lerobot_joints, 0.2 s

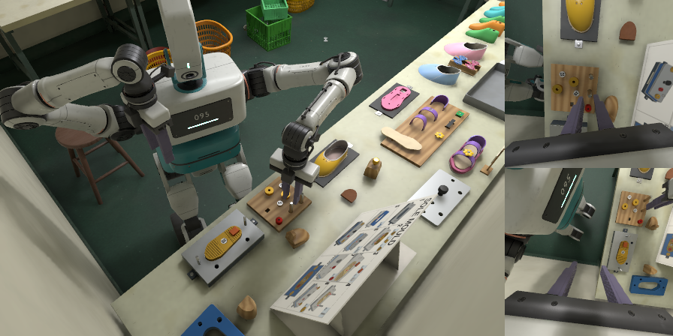R joints 150 35 -99 99 -37 108 -43, 300 -150 308, 0 0 -100, 94 35 0, 57. L joints 121 37 -108 101 115 -87 2, 444 163 96, 0 0 -100, 84 55 0, 24. Torso joints 207. Base. Camera 944 -150 954, -59 23 -77, 40 92 -4
{"right_j1.pos": 150.5, "right_j2.pos": 35.5, "right_j3.pos": -99.4, "right_j4.pos": 98.6, "right_j5.pos": -36.7, "right_j6.pos": 107.9, "right_j7.pos": -42.7, "right_grip.pos": 45, "left_j1.pos": 121.4, "left_j2.pos": 37.0, "left_j3.pos": -108.4, "left_j4.pos": 100.8, "left_j5.pos": 114.6, "left_j6.pos": -86.9, "left_j7.pos": 2.3, "left_grip.pos": 19, "t1.pos": 207.0, "forward.pos": 0.0, "left.pos": 0.0, "turn_left.pos": 0.0}

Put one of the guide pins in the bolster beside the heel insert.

{"right_j1.pos": 150.5, "right_j2.pos": 35.5, "right_j3.pos": -99.4, "right_j4.pos": 98.6, "right_j5.pos": -36.7, "right_j6.pos": 107.9, "right_j7.pos": -42.7, "right_grip.pos": 45, "left_j1.pos": 120.3, "left_j2.pos": 37.6, "left_j3.pos": -109.0, "left_j4.pos": 101.5, "left_j5.pos": 113.4, "left_j6.pos": -86.1, "left_j7.pos": 2.7, "left_grip.pos": 19, "t1.pos": 207.3, "forward.pos": -0.1, "left.pos": 0.0, "turn_left.pos": 0.0}
